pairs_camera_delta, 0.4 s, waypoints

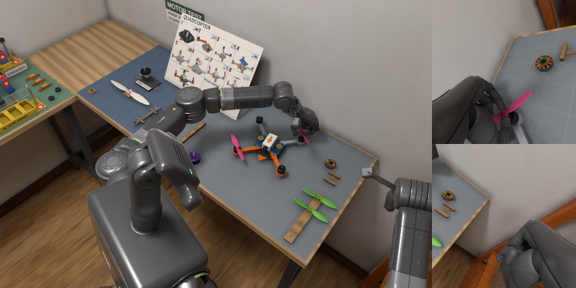R 465 166 870, 0 65 76, 64 -58 50, 0, tips 21 44 80, 18 48 125, 6 43 74, -10 40 66, -22 39 60. L 324 -32 1198, 0 65 76, -99 11 -9, 3, tips 18 -33 107, 18 -58 108, 6 -45 63, -10 -43 56, -22 -42 51. Base. Camera 935, 0 -65 -76

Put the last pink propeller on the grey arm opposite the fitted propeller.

R: position x=+0 y=+0 z=+0 rotation rx=-0.1 ry=+0.1 rz=+0.0 thumb thumb_x=+0 thumb_y=+0 thumb_z=+0 index index_x=+0 index_y=-1 index_z=+0 middle middle_x=+0 middle_y=+1 middle_z=+0 ring ring_x=+0 ring_y=+0 ring_z=+0 little little_x=+0 little_y=-1 little_z=+0 | L: position x=+0 y=+5 z=+5 rotation rx=+0.0 ry=+0.0 rz=+0.0 grip=-3 thumb thumb_x=+0 thumb_y=-4 thumb_z=-2 index index_x=+1 index_y=+6 index_z=-4 middle middle_x=+0 middle_y=+0 middle_z=+0 ring ring_x=+0 ring_y=+0 ring_z=+0 little little_x=+0 little_y=+0 little_z=+0
